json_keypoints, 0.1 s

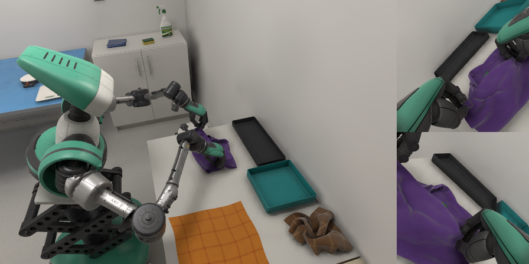R 605 -109 16, 4 0 -100, 99 14 4, 0, tips 15 42 122, 21 56 125, 4 55 124, -13 53 122, -28 55 109. L 587 79 74, 1 0 -100, -97 25 -1, 0, tips 15 -47 121, 21 -57 125, 4 -54 125, -13 -50 122, -28 -52 110. Base. Camera 399 -846 802, 15 77 -63, 97 -24 -5
{"right": {"points": [601.0, -109.1, 136.2, 595.4, -110.4, 15.9, 615.2, -107.5, 16.6], "thumb": [15.4, 42.5, 122.0], "index": [21.3, 55.5, 124.9], "middle": [4.2, 55.4, 123.8], "ring": [-12.6, 52.8, 121.9], "little": [-27.9, 54.7, 109.5]}, "left": {"points": [586.3, 79.3, 194.0, 577.3, 81.6, 73.9, 596.7, 76.6, 74.0], "thumb": [15.3, -46.7, 121.3], "index": [21.3, -56.7, 124.9], "middle": [3.7, -53.8, 125.1], "ring": [-12.6, -50.2, 121.9], "little": [-27.6, -52.1, 109.6]}, "base": [0.0, 0.0, 0.000]}

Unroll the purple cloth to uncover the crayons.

{"right": {"points": [599.3, -111.0, 145.7, 593.8, -112.4, 25.4, 613.5, -109.5, 26.1], "thumb": [16.5, 46.7, 120.7], "index": [20.3, 49.5, 122.9], "middle": [4.2, 55.0, 123.8], "ring": [-12.6, 52.1, 121.9], "little": [-27.9, 53.9, 109.5]}, "left": {"thumb": [18.1, -63.9, 112.9], "index": [20.3, -43.1, 119.5], "middle": [4.4, -46.5, 121.7], "ring": [-12.6, -50.1, 121.9], "little": [-27.5, -52.0, 109.6]}}
